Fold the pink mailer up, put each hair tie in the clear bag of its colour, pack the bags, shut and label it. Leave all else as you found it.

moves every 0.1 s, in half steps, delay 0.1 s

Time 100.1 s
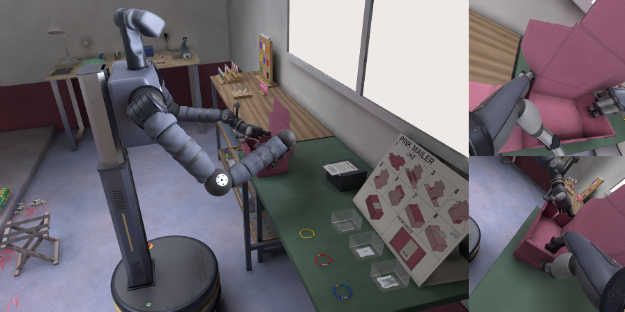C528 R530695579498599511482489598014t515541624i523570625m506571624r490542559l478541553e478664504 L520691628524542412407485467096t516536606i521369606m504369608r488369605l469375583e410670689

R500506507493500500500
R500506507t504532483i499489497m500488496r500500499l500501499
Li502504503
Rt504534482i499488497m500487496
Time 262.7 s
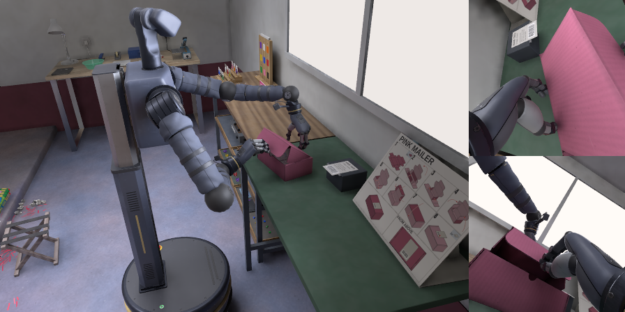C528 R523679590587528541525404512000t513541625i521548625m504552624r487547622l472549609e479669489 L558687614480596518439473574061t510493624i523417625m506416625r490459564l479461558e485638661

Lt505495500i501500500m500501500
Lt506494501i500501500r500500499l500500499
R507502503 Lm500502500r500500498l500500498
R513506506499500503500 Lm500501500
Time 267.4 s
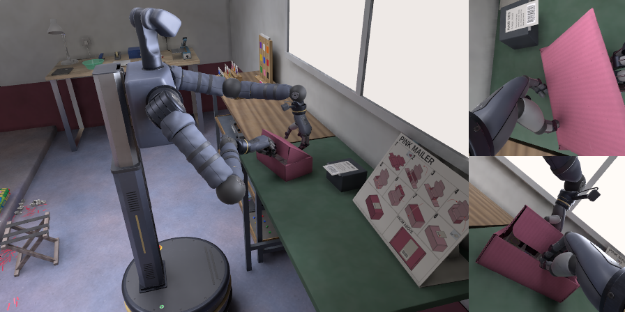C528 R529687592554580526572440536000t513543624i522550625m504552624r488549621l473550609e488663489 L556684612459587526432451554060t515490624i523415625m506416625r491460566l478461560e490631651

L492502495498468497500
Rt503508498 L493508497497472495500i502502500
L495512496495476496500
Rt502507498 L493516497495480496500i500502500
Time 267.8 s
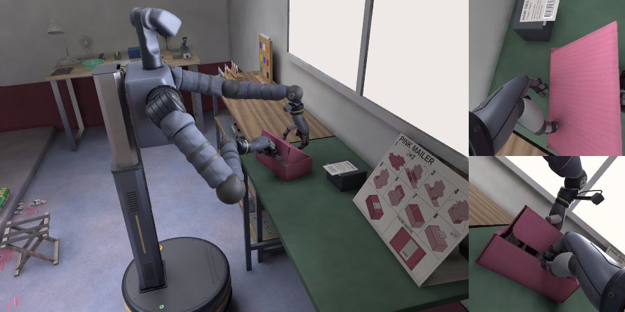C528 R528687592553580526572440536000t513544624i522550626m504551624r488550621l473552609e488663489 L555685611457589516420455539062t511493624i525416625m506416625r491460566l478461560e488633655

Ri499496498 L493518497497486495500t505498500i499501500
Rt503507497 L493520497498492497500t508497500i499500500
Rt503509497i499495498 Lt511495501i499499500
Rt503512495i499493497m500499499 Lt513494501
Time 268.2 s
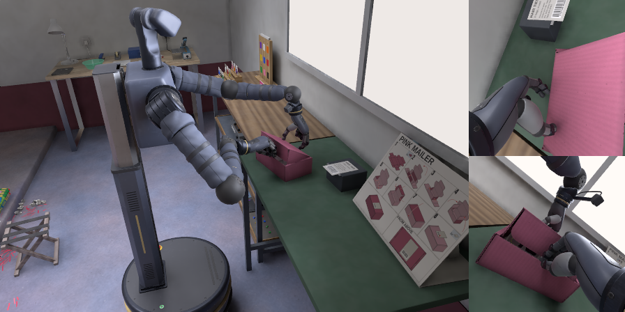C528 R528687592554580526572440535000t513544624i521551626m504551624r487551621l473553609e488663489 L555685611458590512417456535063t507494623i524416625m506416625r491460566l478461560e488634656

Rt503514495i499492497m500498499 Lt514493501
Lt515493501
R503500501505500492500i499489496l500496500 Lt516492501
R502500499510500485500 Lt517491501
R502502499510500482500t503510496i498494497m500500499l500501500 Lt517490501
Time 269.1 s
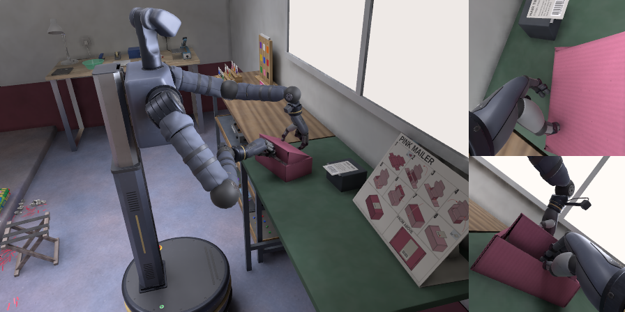C528 R528687592567567533560425529000t513544624i521551625m504550624r488550621l473553609e483666488 L554686612457590512417456535064t515495624i524416625m506416625r491460566l478461560e488635656

R501500502t503511495i499493497m500499499 Lt513486500
Rt503509497i499495498m500500499 Lt512486499
Lt511485499
Rt504513495i499492497m500499499
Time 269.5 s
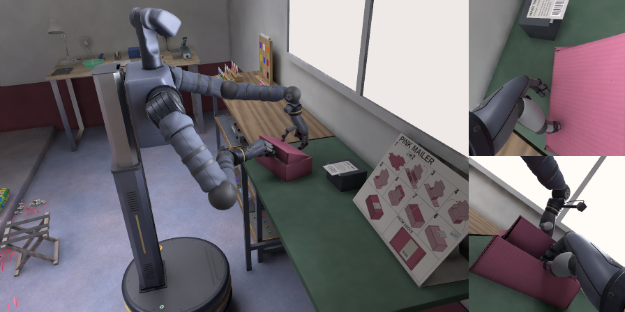C528 R528687592569564535557423528000t513545624i521551626m504550624r487550621l473553609e482667488 L554686612457590512417456535062t517493625i524416625m506416625r491460566l478461560e487635656

Lt511484499
R497494499t503508497i499496498m500501500r500502500l500502500 L496514493t510484499
R491486493t503497500i500503500m500506501r499508501l500506500 L496518493
R481480488498500504500t502489500i500512501m500510501r500508500l500507500 L496520493
R475474485495500510500t502489500i500509500m500511501r500509500l500506500e507486484 L496520493t508483498
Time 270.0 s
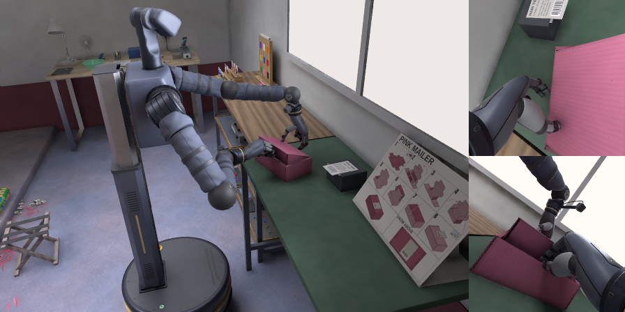C528 R526686591569564534558423528000t513543624i521552625m504551624r487554622l472556609e481666486 L554686611457590512417456535062t518493625i524416625m506416625r491460566l478461560e487635656

R481472481490496515500t501491501m500512503l500506500 L496520493
R494472478486490520500i500504500 L497518495t505486498
R500470477487486524500m500501500 L498512497t502490499
R504470479485486525500 L498512497t500492499
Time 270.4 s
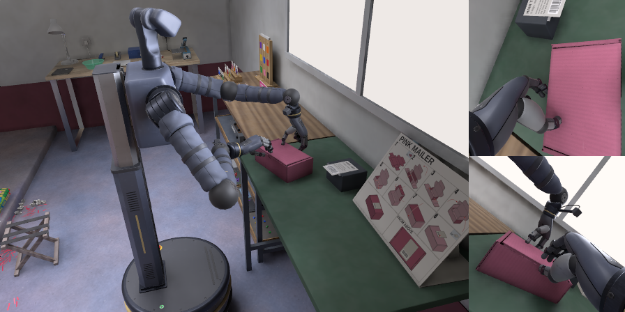C528 R522680587558575532565434537014t515533625i521561625m504563626r487561622l472563609e485658480 L553688611457590512417456535055t522486624i524416625m506416625r491460566l478461560e487637657

R510476485486490520500 Lt499493500
Rm500499500 Lt498494500
Lt498494500
R501502502501500502500 Lt497495500
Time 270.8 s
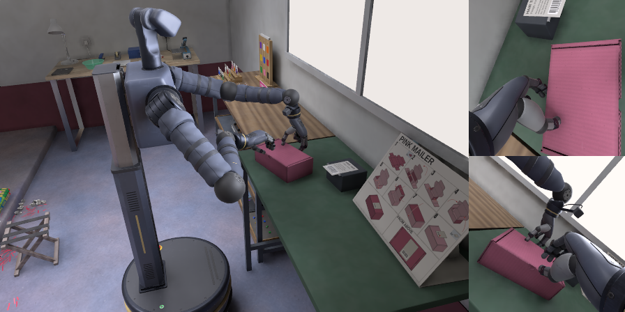C528 R523677584547583530570444545013t515533625i521561625m504561625r487561622l472564609e489653477 L553688610458590511417456534056t520487624i523416625m506416625r491460566l478461560e487637657

Lt496495500
Lt495496500
L501500502500500500500t495497500
Lt494497500i501500500
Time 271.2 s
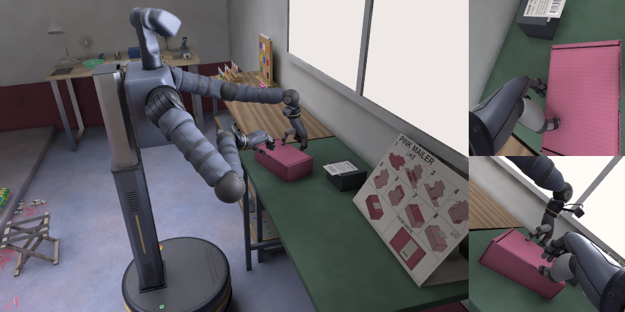C528 R523677584547583530570444545013t515533625i521561625m504561625r487561622l472564609e489653477 L553688610458590511417456534056t519487624i523416625m506416625r491460566l478461560e487637656

Lt495499500
L500502500t497501500
Lt497501500
Ri500501500 Lt498502500
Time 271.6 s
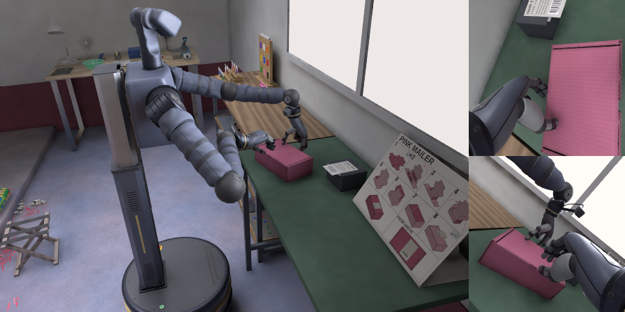C528 R523677584547583530570444545013t515533625i521561625m504561625r487561622l472564609e489653477 L553688610458590511417456534056t514487624i524416625m506416625r491460566l478461560e487637657

Rt499492501i501510502m500505501r500497498l500499500 Lt499503500
Rt499477502i502526503m501519503r502485487l503491496 Lt499503500
Rt500463500i502536500m502530503r502479469l506479482 Lt500503500
Rt501463497i502533497m502538499r502484456l507475462 Lt500503500
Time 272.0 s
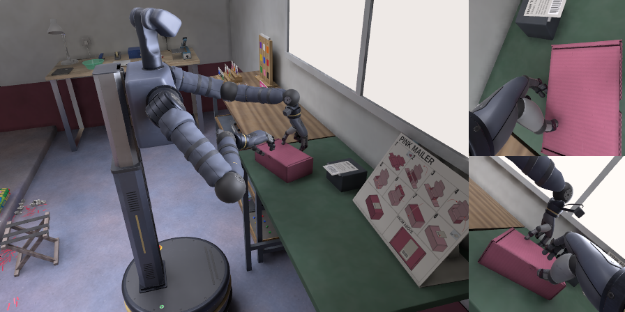C528 R523677584547583530570444545054t514512627i523585628m504578628r489546607l474552604e489653477 L553689610458590511417456534058t513489624i524416625m506416625r491460566l478461560e487637657

Ri501521496m502528497r501492462l505486457 Lt501502500i500500501
Rr500500477l501498471 Lt501502500
Rt500496499r500501491l500501488 Lt501501500
Rr500501496 Lt501500500
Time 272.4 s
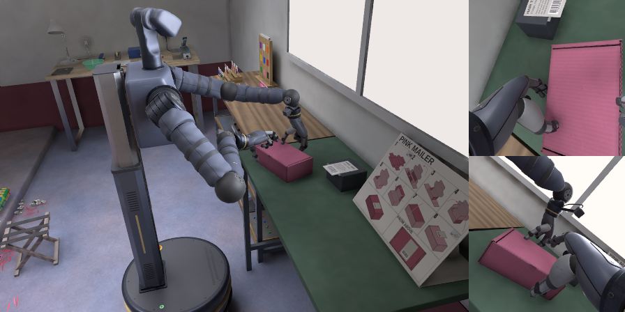C528 R523677584547583530570444545096t515488623i524605625m506606625r490540568l479539562e489653477 L553689610458590511417456534061t514491624i524415626m506416625r491460566l478461560e487637657

Rl500500498
R502500499t500503501i500496501m500497500 L500498500i499501499
R520496486500504500500t500511502i500488501m500488500r500500499 L501474502
R543492470498506501500t500511501i500488500m500488500l500500499 L503448505499502498500
R555492463499508503500t500512500m500488500 L497444507496504493500
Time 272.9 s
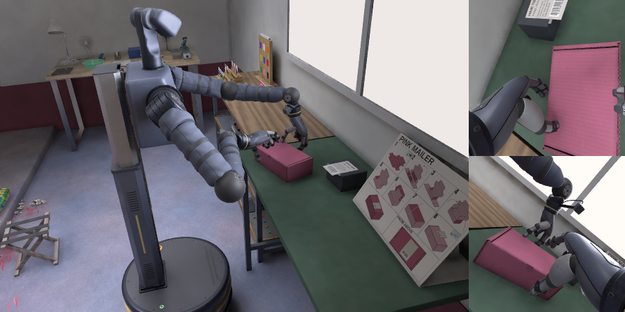C528 R528676581547584528571445543083t515497625i523593626m506596625r490540566l479539560e489650475 L554683611458590511417457535060t515491624i523416625m506416625r491460566l478461560e487635658

R556490462499510503500t500510500i500492499m500488500 L483456510493508488500i501499500
R555492463498510501500t500511500i500488500m500488500 L469468514487512482500
R556490464498508501500t500513500i500487500m500488500 L458476516483516475500
R555490463498508501500t500511500i500488500m500488500e502468480 L452480517481518472500
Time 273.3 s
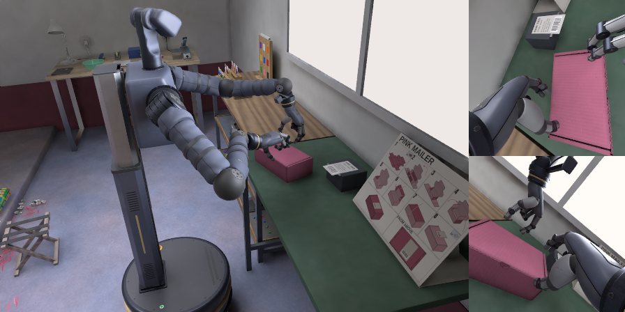C528 R540674572548584525575446539057t515510625i523581625m506582625r490540566l479539560e488644470 L548675613472596506415472545060t515491624i524416625m506416625r491460566l478461560e480637671

R555492463498510501500t500510500i500488500m500488500e504470484 L452482517481518472500
R555492463499510503500t500509500i500489500m500488500 L451482515482518474500
R556492462499508503500t500510500i500495500m500495500 L454484513483518475500
R555490463498508501500t500501500 L471490510490512483500
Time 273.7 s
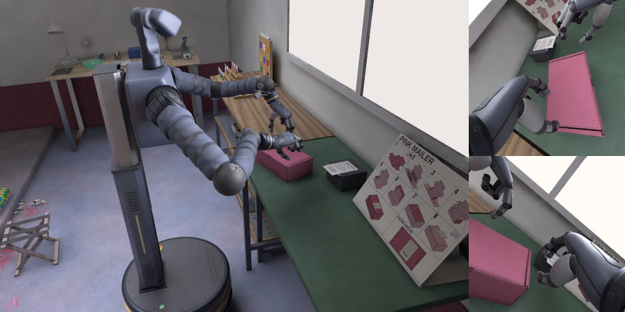C528 R552673563547586521579448534032t515522625i523568625m506568625r490540566l479539560e489638467 L539672616493600495419497559060t515491624i524416625m506416625r491460566l478461560e466643686

R555490463500510500500t501514496i499492498m500492497r500501498l500500498
R556492462501510502500t500502500i500499500m500499500r500501500l501500500 L500500500
R556492462499508503500t501514497i500494499m500494498r500500499l500500499
R555490463498508501500t499496501i501503501m500503501r500500501l500500501
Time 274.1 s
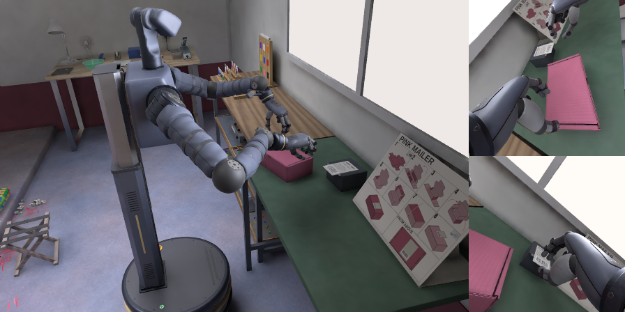C528 R564671555548586518581449529021t516529623i523565625m506565624r490541565l479539559e489635465 L538671617495600493420500561060t515491624i524416625m506416625r491460566l478461560e464644687

R551492465498510501500t500504499i500497499m500497499r500500499l500500499
R533494478t499494502i500503501m500503502r500500501l500500501
R513496490m500502501
R501500497
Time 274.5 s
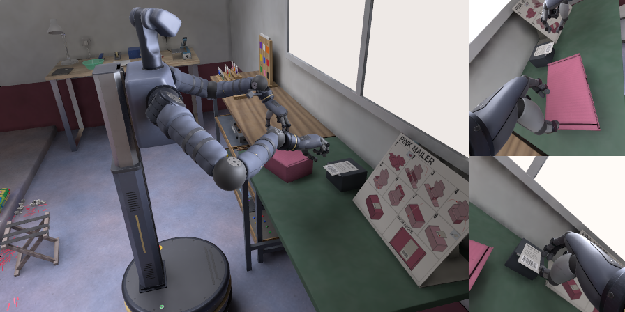C528 R572669549548587515583450525023t515528624i523566625m506566625r490540566l478539560e490633465 L538671617495600493420500560060t515491624i524416625m506416625r491460566l478461560e464644687

R498500501t500499500
hold
hold
hold
L500502500
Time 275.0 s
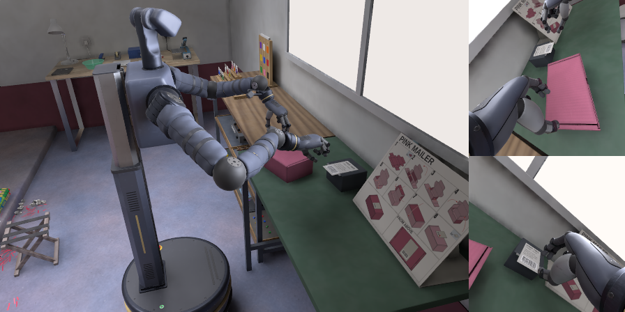C528 R572669549548587515583450525025t515527624i523567626m506567625r490540566l478539560e490633465 L538671617495600493420500560060t515491624i524416625m506416625r491460566l478461560e464644687

R498502501
hold
R501500502
hold
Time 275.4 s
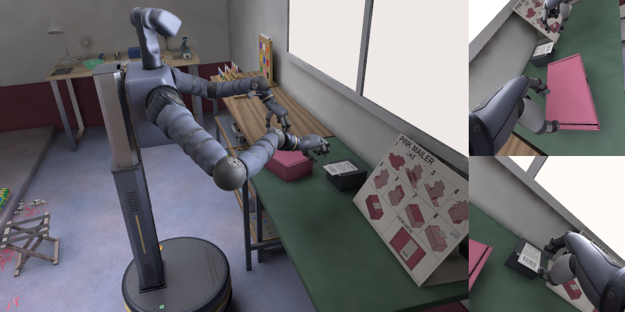C528 R571670550548587515583450525025t515527624i523567626m506567625r490540566l478539560e490633465 L538672617495600493420500560060t515491624i524416625m506416625r491460566l478461560e464644687

hold
Lt500504500i499494501m500497500r499501504
Lt500512500i498490501m499490501r499500522l501503512
Lt501515500i497483499m498484500r496477549l500492536
Lt501516499i498485498m498483500r497441551l494461547
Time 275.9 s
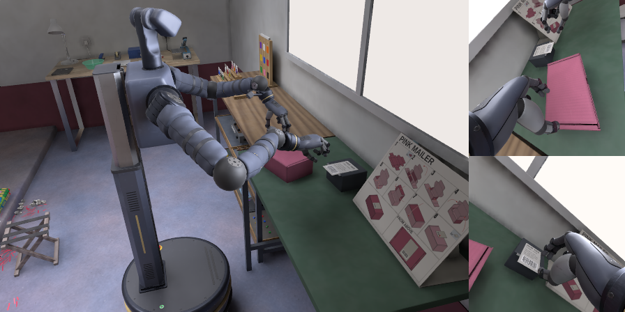C528 R572670550548587515583450525025t515527624i523567626m506567625r490540566l478539560e490633465 L538672617495600493420500560075t514498625i523408626m506410626r490462579l479463567e464644687

Lt501511498m498487499r498440532l492439532
Ll493444508
Lr501484498l498469494
Li500499500m500499500r500491499l500489495
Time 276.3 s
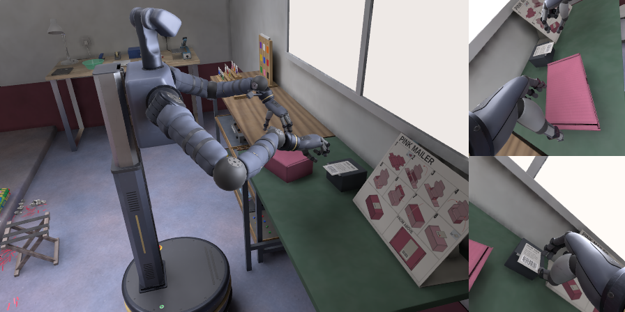C528 R572670550548587515583450525025t515527624i523567626m506567625r490540566l478539560e490633465 L538672617495600493420500560096t516512623i521395624m504394625r487400622l471400605e464644687

Lr500493499l500495497
hold
hold
R500522500505500485500e490518499 Lt499485501i500508501m500509500r500509500l500506503
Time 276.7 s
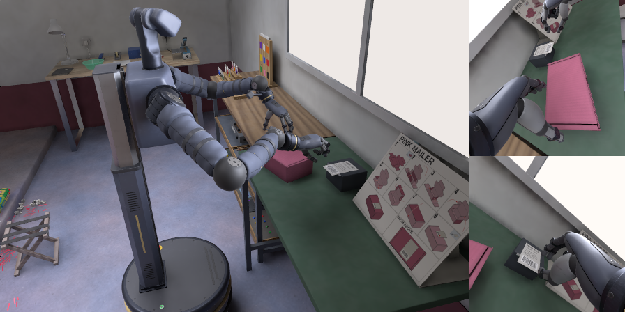C528 R572670550548587515583450525025t515527624i523567626m506567625r490540566l478539560e490633465 L538672617495600493420500560096t516512623i521394624m504394625r487393621l472397603e464644687

R498542501509500472500e478542502 Lt499482501i500512501m500513500r500513500l501510505
R497552502510500466500e469560507 Lt500484501i500513501m500512500r500512500l500511505
R498552501512500465500e466566513 Lt500486500i500512500m500512500r500512500l500512503
R500552504513500467500e468568521 Lt500486500i500512500m500512500r500512500l500512501
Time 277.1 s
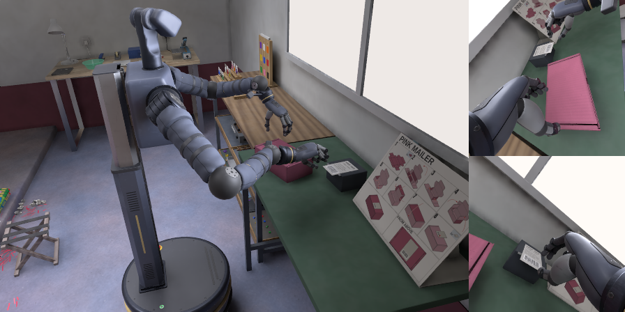C528 R572679550567572520569430521025t515527624i523567626m506567625r490540566l478539560e484645466 L538671617495600493420500560070t515493624i521409626m504408625r487408621l472410609e464644687

R504548507510500471500 Lt500487500i500511500m500512500r500512500l500512500
R515538510505500481500 Lt500489500i500512500m500512500r500512500l500510500
R528526511502500492500 Lt500491500i500512500m500512500r500512500l500512500
R532514511 Lt500492500i500512500m500512500r500512500l500505500
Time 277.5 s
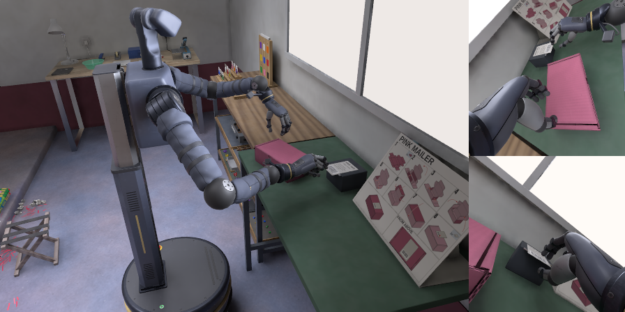C528 R576687552576560523558420518025t515527624i523567626m506567625r490540566l478539560e481655473 L538672617495600493420500560040t515478624i521424626m504423625r487423622l472426609e464644687

R529504510 Lt500502500i500501500m500501500r500506500
R528500509 Lt501491498i500506499m500502499r500505500l500502500
R526498508 Lt500499500i500504500m500503500r500503500l500503500
R515498505 Lt500498500r500503500
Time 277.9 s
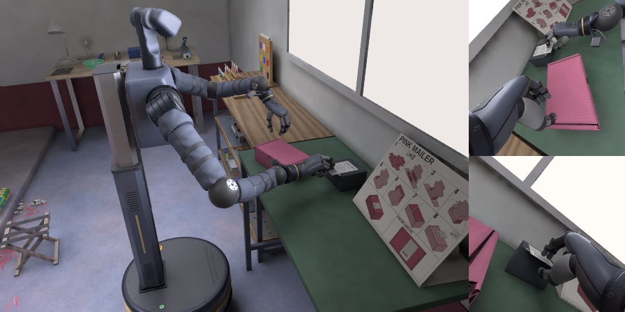C528 R582688554576560523558420518025t515527624i523567626m506567625r490540566l478539560e484656477 L538672617495600493420500560027t515472623i521432625m504429625r487431622l472430609e464644687

Lt500501501
R500498500 Lt500495499i500504499
Lt502480494i499511496m500505498
Lt500496499i500503499m500501499
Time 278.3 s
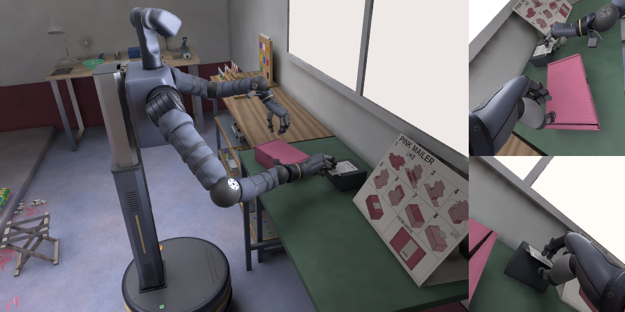C528 R583688554576560523558420518025t515527624i523567626m506567625r490540566l478539560e485657477 L538672617495600493420500560017t516467623i521437624m504433625r488433622l472431609e464644687

Lt501491498i500505499m500504499
R502502499t500505500i500494500m500495500 Lt499512503i500493502m500499501
R505504497 Lt499509503
R506504499i500494500m500495500
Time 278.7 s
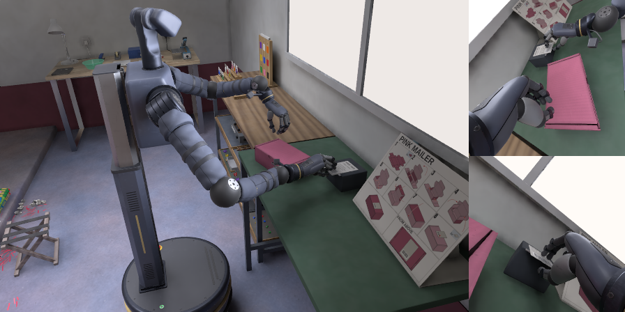C528 R583688554576560523558420518018t515530624i524563626m506564625r490540566l478539560e485657477 L538672617495600493420500560019t515469623i521436625m504434625r488433622l472431609e464644687

Rt500504500i500494500m500495500
Rt500504500i500494500m500495500
Rt500504500i500499499m500495500
Rt500504500m500500499
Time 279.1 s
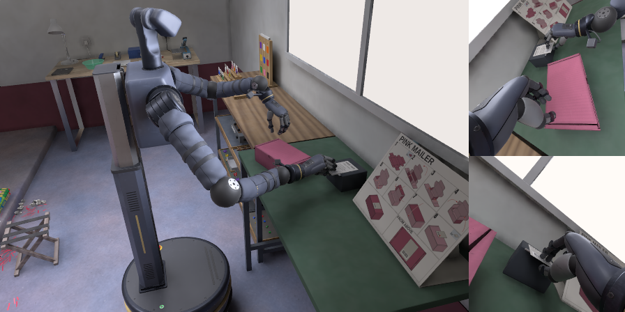C528 R584688554576560523557420517009t515535624i524558626m506559626r490540566l478539560e485657478 L537671617495600493420500560024t515472625i521434625m504434625r488433622l472431609e464644687

Rt500504500i500501499m500501499
R493500497t500504500
R483492494t500504500i500501500
R474484492t500504500
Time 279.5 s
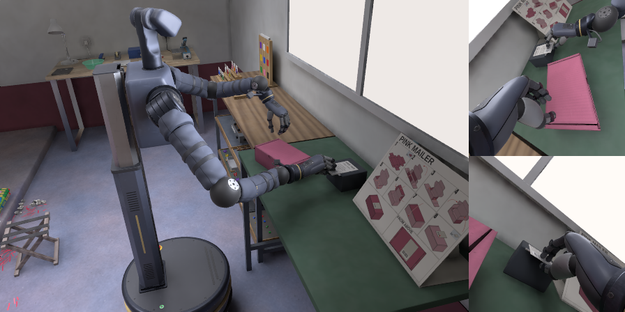C528 R582688553576560523558420518006t515539624i524560625m506560625r490540566l478539560e484656476 L538672617495600493420500560024t515472625i521434625m504434625r488433622l472431609e464644687

R472482491t500501500e492484475 L500498500
R469480491t500504498i500497499m500497499r500500499l501500499e491482473
R468474489501500497500t500502500i500498500m500497500r500499500l501500500e486482473
R462468488i500496500m500496500r500499500 L500500500
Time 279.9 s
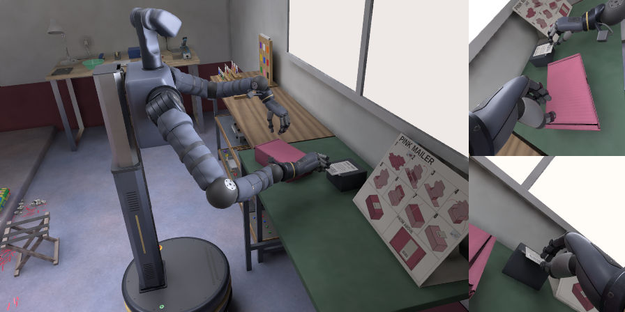C528 R575683551577560523557420517000t515543623i524558625m506558625r490540566l479539559e481653471 L538671617495600493420500560024t515472625i521434625m504434625r488433622l472431609e464644687

R458462485m500496501r500500501
R460454487i500496500m500496500r500501500
R469440491501500497500i500496500m500495500
R476428498501498497500i500496500m500496500
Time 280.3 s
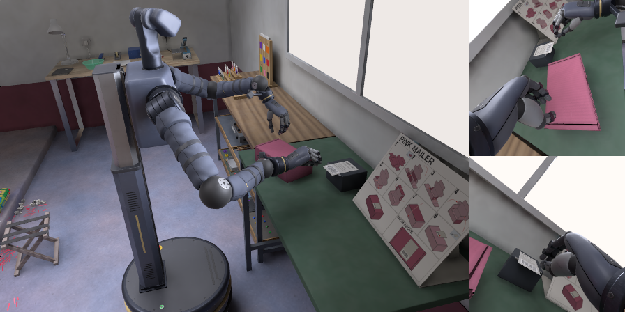C528 R567673549577559523556419517000t515543624i524555625m507554625r490540566l479539560e478647464 L538671617495600493420500560024t515472625i521434625m504434625r488433622l472431609e464644687

R479422508501496497500i500496500e505464481
R474434530501494497500t500504499i499499500m500498499l500500499e513478495
R460464557501490497500t500509497i499497499m499496498r500500497l500500497e515506514
R450488576500488500500t500506498i499499499m499498498
